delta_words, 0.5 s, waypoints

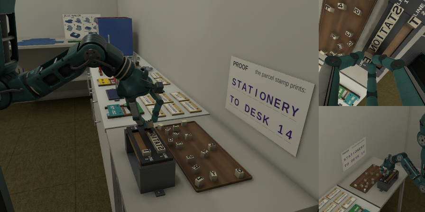R -42 315 628, 21 97 8, -93 23 -30, 14, tips 0 -28 153, 8 5 152, -8 4 153. Base. Camera 1173, 0 39 92, 100 0 0

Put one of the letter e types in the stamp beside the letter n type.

R down 11 close 13t500509497i495497497m506497497 B500500500
